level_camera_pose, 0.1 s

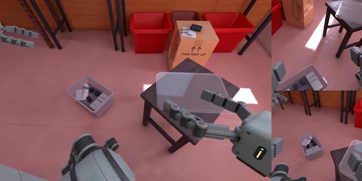R 107 238 142, -55 40 73, 83 36 42, 116. L -411 309 463, 81 54 23, 42 -25 -87, 116. Camera 947, -1 82 57, 100 1 0
R527560285445540573583536542116 L397577366581554523542475413116

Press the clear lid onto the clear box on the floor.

hold
